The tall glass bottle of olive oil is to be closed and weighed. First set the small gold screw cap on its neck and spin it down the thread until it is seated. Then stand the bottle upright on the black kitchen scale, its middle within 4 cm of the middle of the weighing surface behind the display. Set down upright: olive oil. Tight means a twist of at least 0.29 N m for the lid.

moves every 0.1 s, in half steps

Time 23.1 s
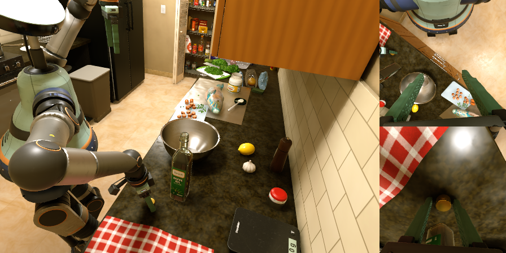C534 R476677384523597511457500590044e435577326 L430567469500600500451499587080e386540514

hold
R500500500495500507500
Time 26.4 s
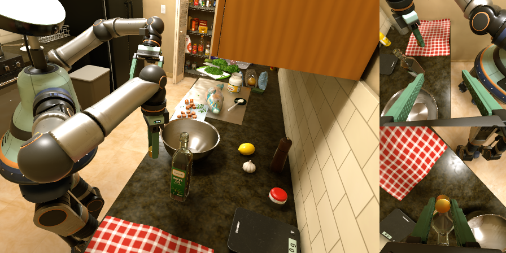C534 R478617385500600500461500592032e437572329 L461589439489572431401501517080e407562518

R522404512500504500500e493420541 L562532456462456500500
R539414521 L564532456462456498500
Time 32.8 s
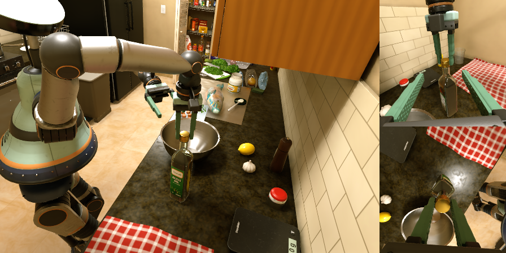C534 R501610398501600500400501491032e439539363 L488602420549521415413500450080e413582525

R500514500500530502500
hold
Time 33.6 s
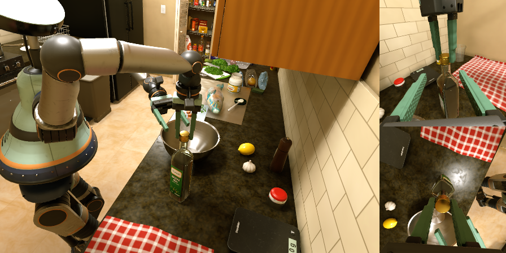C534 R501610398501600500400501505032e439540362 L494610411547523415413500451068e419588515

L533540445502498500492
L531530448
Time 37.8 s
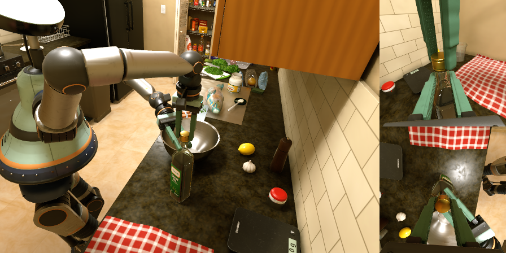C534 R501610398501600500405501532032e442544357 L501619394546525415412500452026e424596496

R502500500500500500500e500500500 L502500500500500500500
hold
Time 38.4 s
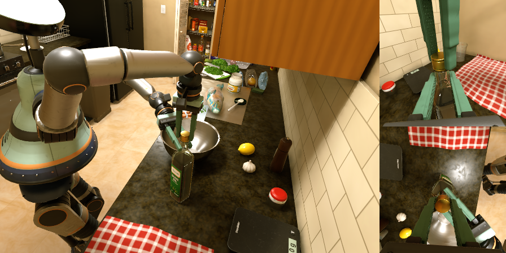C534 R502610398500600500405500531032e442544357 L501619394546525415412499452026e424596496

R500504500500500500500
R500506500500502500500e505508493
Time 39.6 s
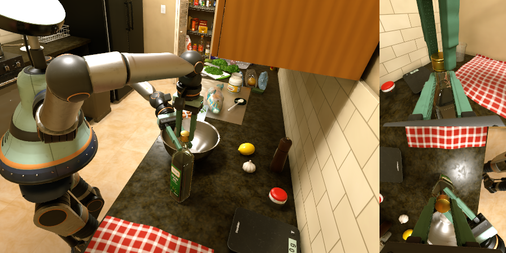C534 R502610398501600500407501536032e443547355 L501619394546525415412499453026e424596496

hold
R500504500500504500515 L500502500500500500515
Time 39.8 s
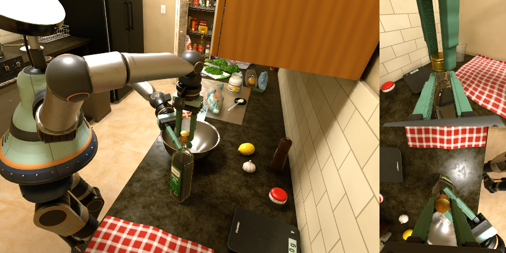C534 R501610398501600500407501537032e443547355 L501619394546525414412499453026e424596496

R500508498500506502519 L500500502500500500524
R501512496491494505500e515506505 L491496519
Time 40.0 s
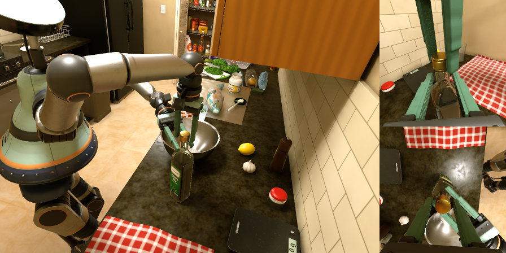C534 R501611398500600499407500538047e443547355 L501619395545525414412499453044e424596496

R499512496483480505516e527512511 L479490539500498500523
R499516494473464506500e534514518 L469482562
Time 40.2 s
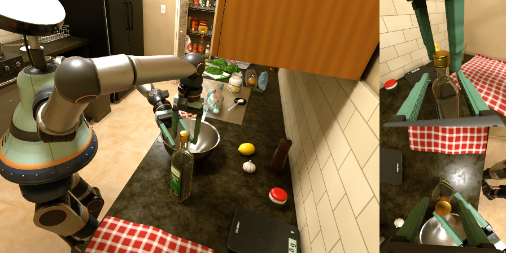C534 R501612397498600494405500532058e446548356 L499618398546525415412499452057e423594502

R500518490463452506500e536510528 L463478577500500500510
R502520488457446505500e535508532 L464476585
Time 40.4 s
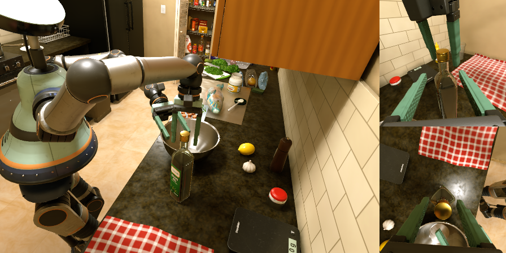C534 R501615396499597475400501509058e450549359 L494615409547525415412499452067e421590511

R504520488455444501500e530508529 L467476588500502500504
R508518489456444497500e525510520 L469476588
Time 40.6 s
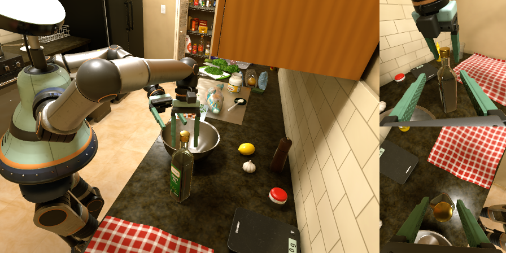C534 R502617395507591460401501486058e453550362 L490612419546525415412499452071e417588521

R510516491457446491503e517506519 L469476586500502498503
R511518494460446487500e513508510 L469476586
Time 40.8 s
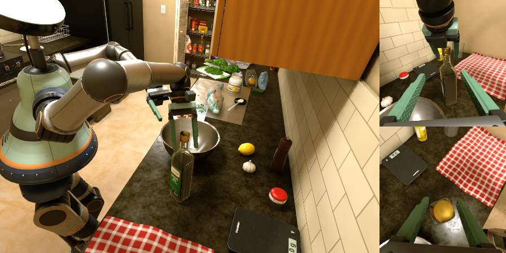C534 R503619394520583448406501466061e456551364 L487609428546524415412500452074e412587529

R511516494460444483500e509508506 L469476590500502500504
R513514496463446480500e512512498 L469478588
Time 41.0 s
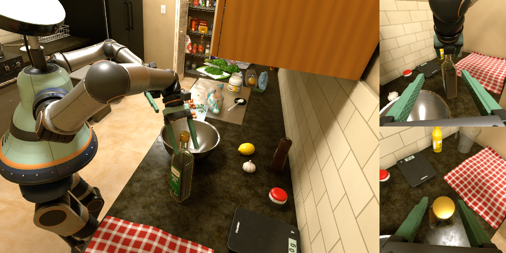C534 R504620393537573443415501447061e457552365 L483607438546524415412500452078e406586537

R512514500467452476500e510510500 L470478582
R510512502477462482500e504504503 L477484565
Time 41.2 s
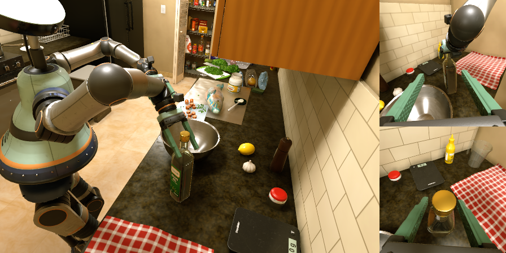C534 R505622394553563443426501433061e458553365 L480605447546524415412500452078e400586544

R506506501484474487500 L485490544
L494494521
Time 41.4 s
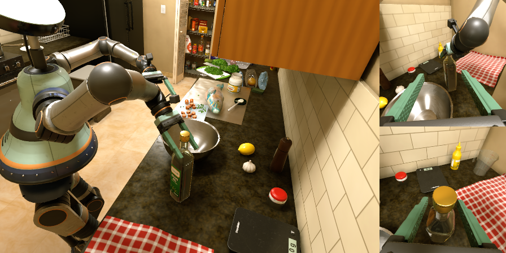C534 R506622394559558444431500428061e458553365 L479604450546524415412500453078e397586547

L499498506
R502500500500500500500
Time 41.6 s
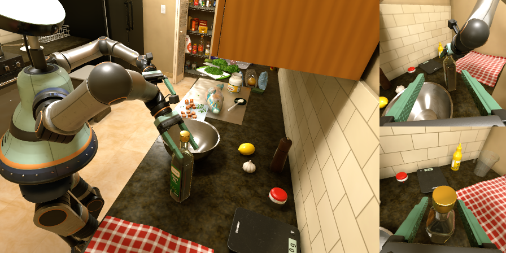C534 R506623394560558444432500427061e458553365 L479603451546524414412500453078e396586548

hold
R500500500500500500483
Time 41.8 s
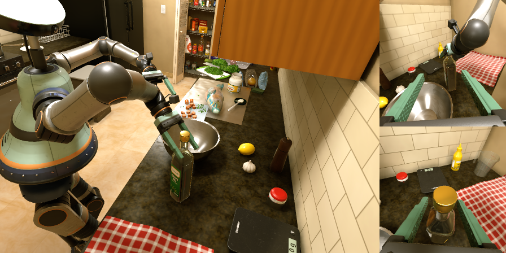C534 R506622394560557444432500427060e458553365 L479603451546524414412500453078e396586548

R498498502
R497494504500500500460
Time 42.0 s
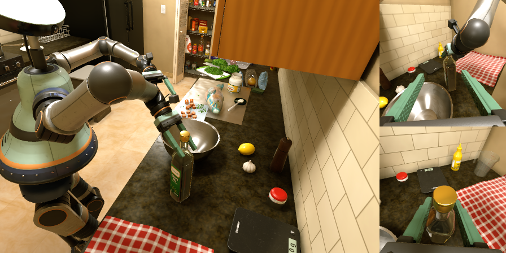C534 R506622394560558445432500427042e458553366 L479603451546524414412500453078e396586548

R499494504500500500460
R500498502500500500463
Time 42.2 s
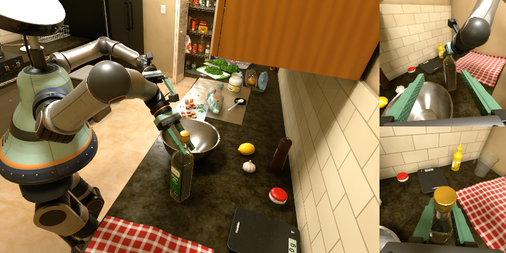C534 R506622394560557445432500427027e458552366 L479603451546524414412500453078e396586548

hold
hold
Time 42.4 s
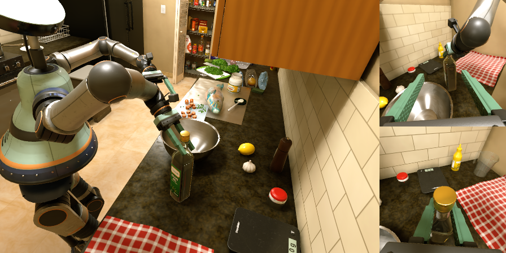C534 R506622394560557444432500427027e458552366 L479603451546524414412500453078e396586548

hold
R505482497
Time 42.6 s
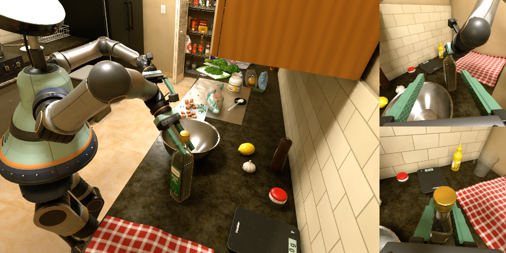C534 R506622394560558445432500427027e458552366 L479604451546524414412500453078e396586548

R512464492
R532450477500496498500
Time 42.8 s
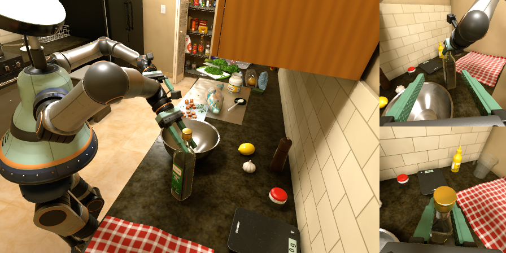C534 R508617393560558445432500426027e456552364 L479604451546524414412499453078e396587548

R553450464500492498500
R570468455500492500500
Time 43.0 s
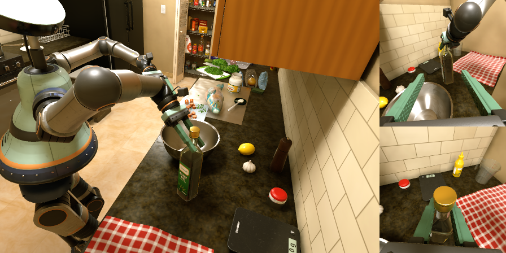C534 R515613388562558447435500424027e454553358 L479603451546524414412500453078e396586548

R579488452500490500500
R583496449500488498500
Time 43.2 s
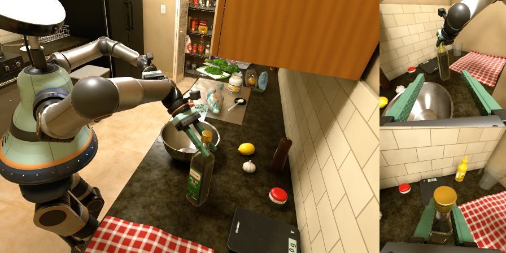C534 R524613383564558449438500422027e453556354 L479604451546524414412500453078e396586548

R583496449500488498500
R583494449500488500500
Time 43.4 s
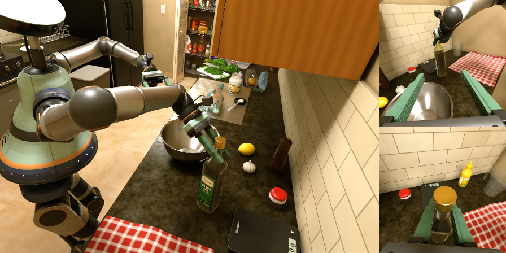C534 R533613376566558451441500419027e453559350 L479603451546524414412500453078e396586548

R581496453502488500500
R583496451502488498500
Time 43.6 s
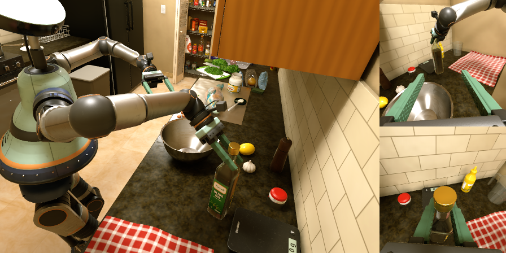C534 R543613371568558455444500417027e454562347 L479604451546524414412500453078e396586548

R583494451500486498500
R581494451500486500500
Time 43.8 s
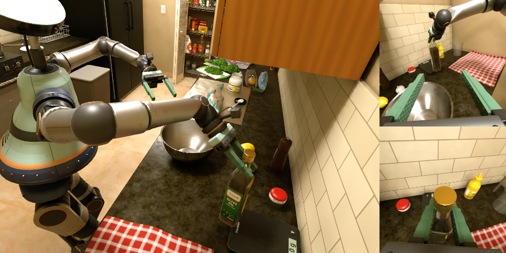C534 R552613365570558458448500414027e454565346 L479604451546524414412500453078e396586548

R581492453500488500500
R581492455500488498500
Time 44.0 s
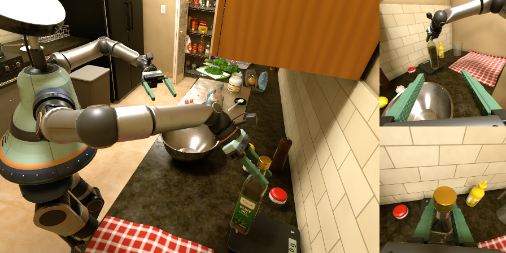C534 R561613359571558461452500412027e456567346 L479604451546524414412500453078e396586548

R574494460500488498500
R552504470
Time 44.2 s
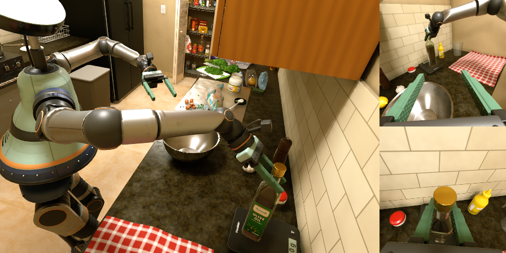C534 R569613354573558463455500411027e459569348 L479604451546524414412500453078e396586548

R529510486
R512506500500498500500
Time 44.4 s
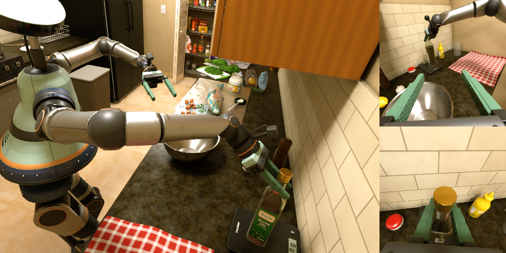C534 R571616353573558463455500411027e461570349 L479604451546524414412500453078e396586548

R503496505
hold
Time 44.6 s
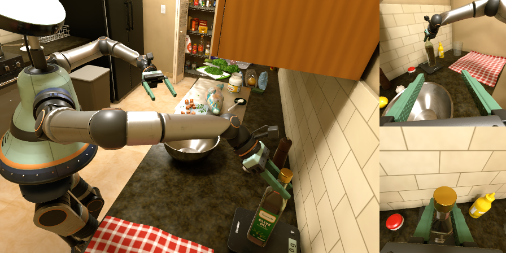C534 R571616353573558464456500410027e461570350 L479604451546524414412500453078e396586548

hold
hold
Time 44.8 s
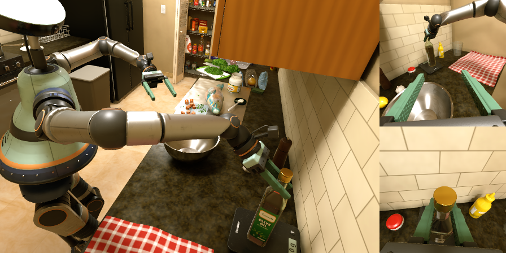C534 R572616353573558464456500410027e461570350 L479604451546524414412500453078e396586548

hold
R497492504
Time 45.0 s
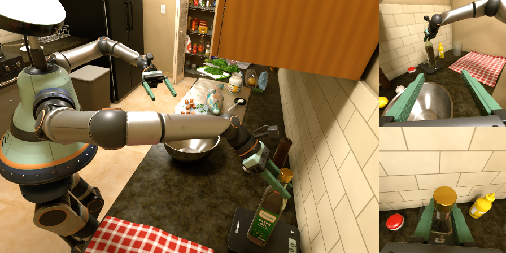C534 R572616353573558464456500410027e461570350 L479604451546524414412500453078e396586548

R495492503
R495492503
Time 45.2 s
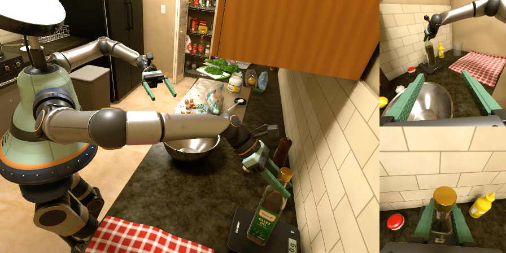C534 R571615354573558464456500410027e461570349 L479604451546524414412500453078e396586548

hold
hold
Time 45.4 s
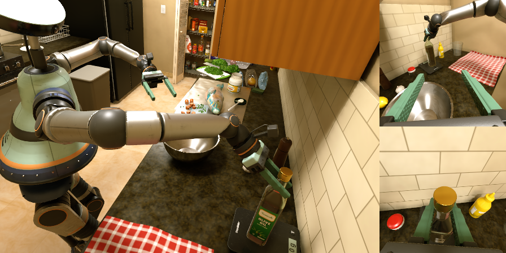C534 R571615354573558464456500410027e461570349 L479604451546524414412500453078e396586548

R498496502
R498500502
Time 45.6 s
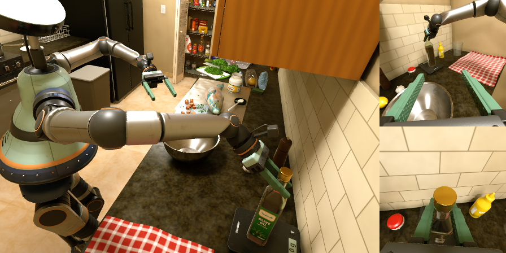C534 R571615354573558464456500410027e461570349 L479604451546524414412500453078e396586548

R498504502
R498508502
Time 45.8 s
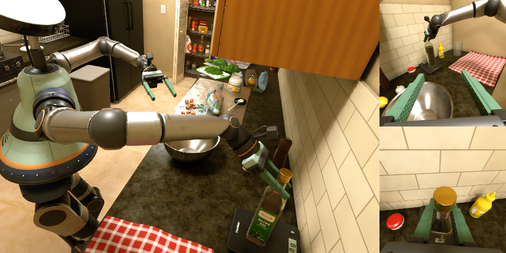C534 R571617354573558464456500410027e461571349 L479604451546524414412500453078e396586548

R498506502
R498508502
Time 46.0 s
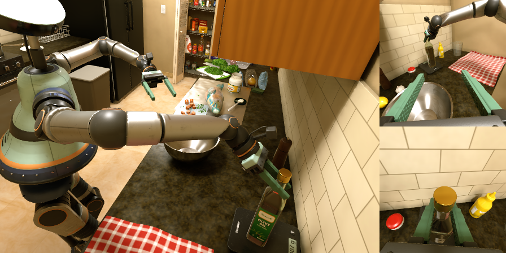C534 R571617354574557464456500410027e461571350 L479603451546524414412500453078e396586548

R498514500
R500498500
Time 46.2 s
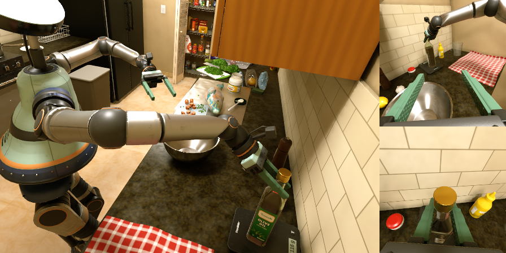C534 R571617354574557464456500410027e461571350 L479603451546524414412500453078e396586548

hold
hold
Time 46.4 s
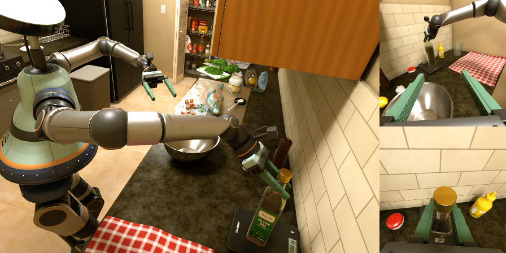C534 R571617354573558464456500410027e461571350 L479604451546524414412500453078e396587548

hold
hold
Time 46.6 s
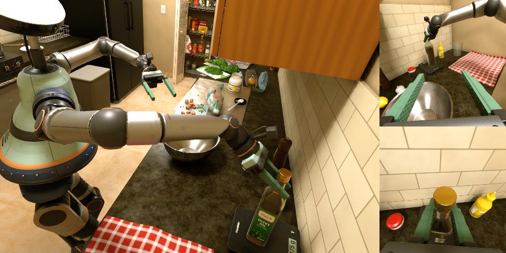C534 R571617354573558464456500410027e461571350 L479604451546524414412500453078e396587548

hold
hold
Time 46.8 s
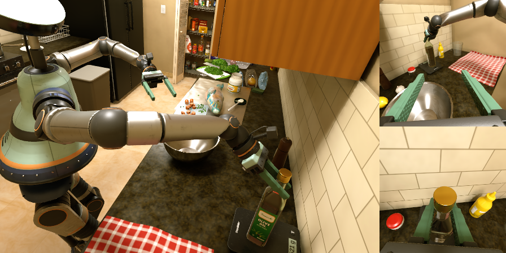C534 R571617354573558464456500410027e461571350 L479604451546524414412500453078e396587548

hold
hold
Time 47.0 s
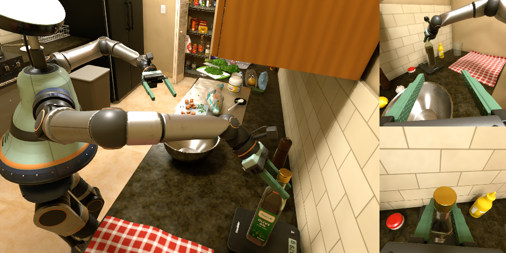C534 R571617354573558464456500410027e461571350 L479604451546524414412500453078e396586548

hold
R500500500500500500519
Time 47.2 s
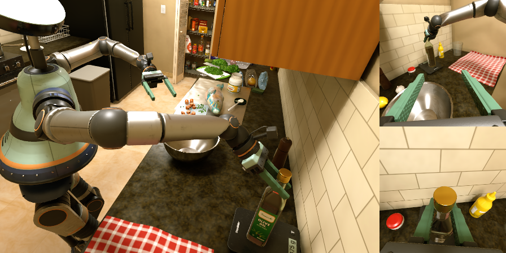C534 R571617354573558464456500410027e461571350 L479604451546524414412500453078e396586548

hold
hold
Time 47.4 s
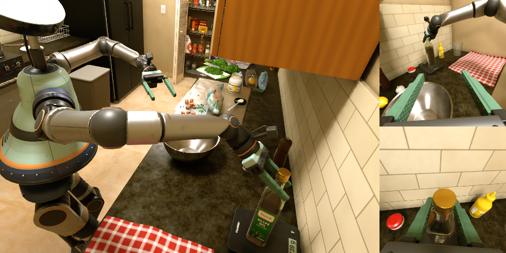C534 R571616354573558464456500410045e461570350 L479603451546524414412500453078e396586548

hold
R498502500500500500506
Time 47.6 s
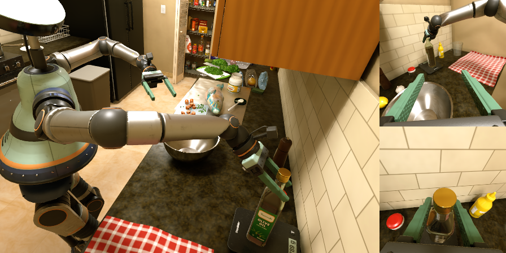C534 R571617354573558464456500410046e461571350 L479603451546524414412500453078e396586548

R485498508
R467492517502500500512
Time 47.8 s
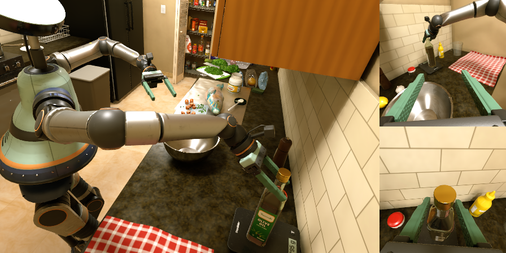C534 R570616355573557464456500410052e460570349 L479604451546524414412500453078e396587548

R445486525
R430484533500500500514
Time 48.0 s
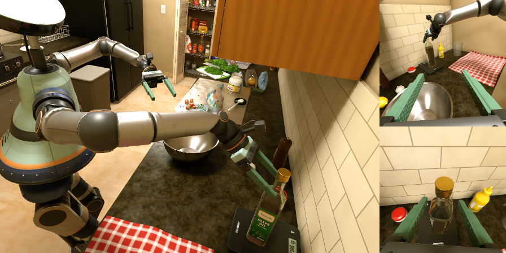C534 R562614358574558464456501410068e457570346 L479604451546524414412500453078e396587548

R425482538
R427482539500500500507
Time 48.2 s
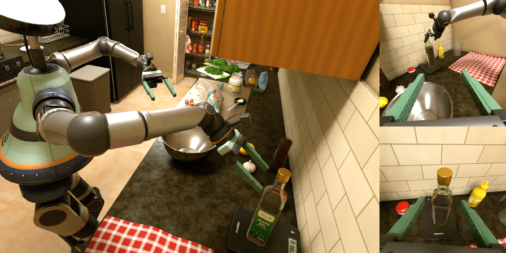C534 R554612362574557465456501410079e453569342 L479603451546524414412500453078e396587548

R441486529
R461492518
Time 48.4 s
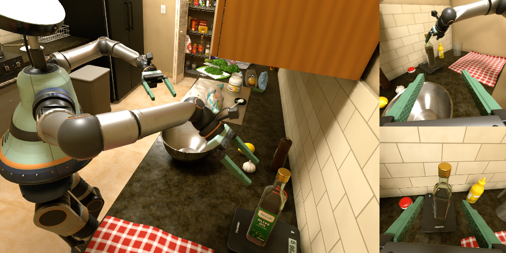C534 R549611365574557465456501410080e450569339 L479603451546524414412500453078e396587548

R480496511
R493500503
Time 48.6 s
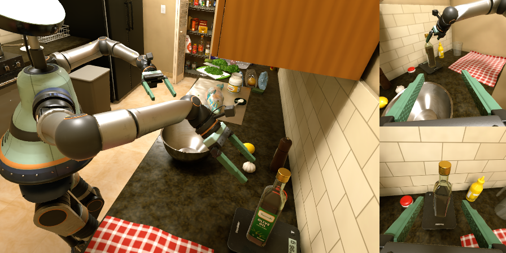C534 R547610366574557465456501410080e450569339 L479603451546524414412500453078e396587548

hold
hold
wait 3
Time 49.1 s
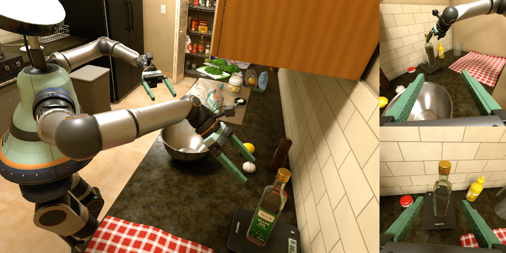C534 R546610366574558464456501410080e450569339 L479603451546524414412500453078e396586548

R502502498
hold
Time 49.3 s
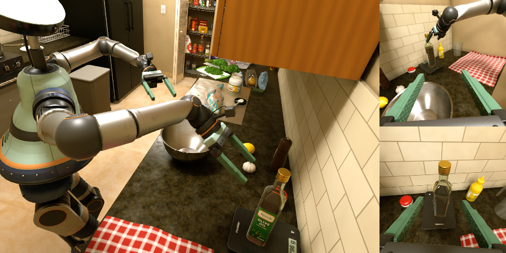C534 R547611366574558464456501410080e450569339 L479603451546524414412500453078e396586548

hold
hold
